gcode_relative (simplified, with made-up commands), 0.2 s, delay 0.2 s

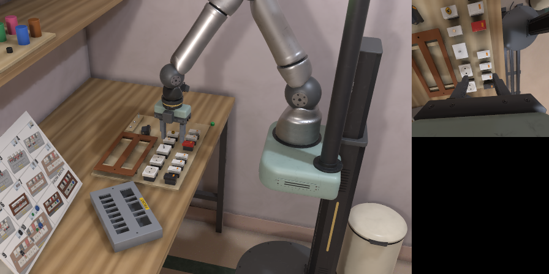R 439 126 137, 0 0 -100, -99 10 0, 55. Base. Camera 23 1431 996, 19 -83 -53, -97 -24 2

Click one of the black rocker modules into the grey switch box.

G91 G1 X-6.0 Y23.7 Z-3.6 A0.2 B-0.4 C1.2 S55.0
